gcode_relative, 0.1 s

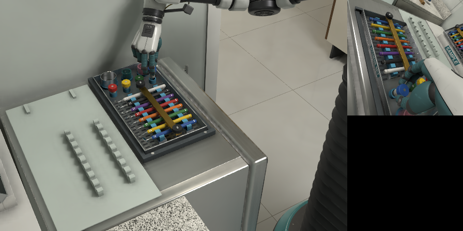R 473 -560 56, 3 0 -100, 76 64 3, 18, tips 15 30 124, 24 63 125, 6 63 125, -10 43 56, -22 42 51. Base. Camera 1054 452 901, -41 -63 -67, -83 55 -1

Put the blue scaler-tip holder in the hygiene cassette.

G91 G1 X0.2 Y0.3 Z-3.0 A0.0 B0.0 C0.0 S3.0
